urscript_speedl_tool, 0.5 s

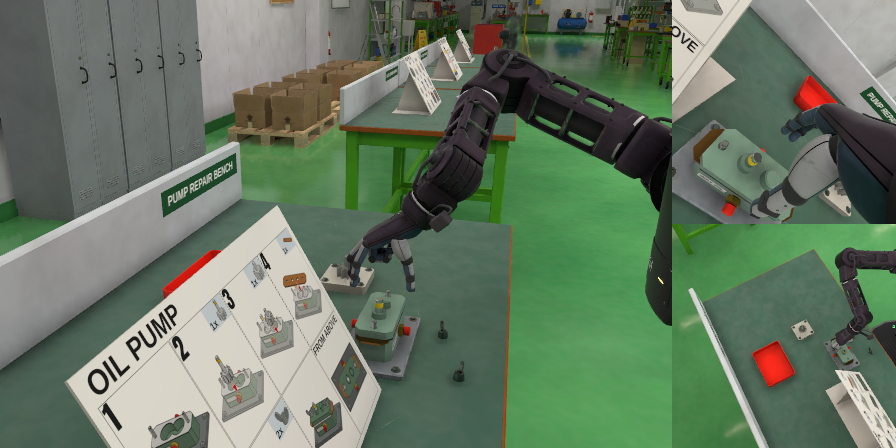R 75 412 869, 0 100 0, -96 0 27, 74, tips 12 -4 105, 20 83 105, 6 83 105, -8 33 56, -18 33 50. Base. Camera 1375, 0 34 94, 100 -1 0

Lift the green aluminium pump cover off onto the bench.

speedl(in_tool([-0.001, 0.001, 0.079, 0.00, 0.00, 0.00]), a=5)
rq_move(20)
set_thumb([0.000, 0.000, 0.000])
set_index([0.000, 0.000, 0.000])
set_middle([0.000, 0.000, 0.000])
set_ring([0.000, 0.000, 0.000])
set_little([0.000, 0.000, 0.000])
set_base([0.000, 0.000, 0.000])
